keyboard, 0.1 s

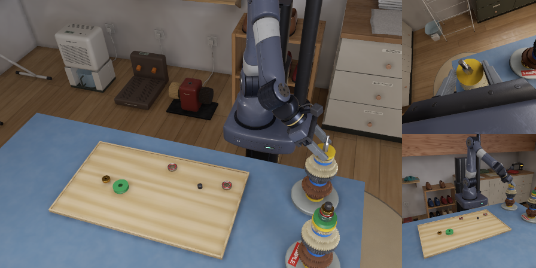R 308 787 766, 66 70 -25, -36 0 -93, 57. Base. Camera 1017, -4 68 73, 100 6 0

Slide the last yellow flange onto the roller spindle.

> x10
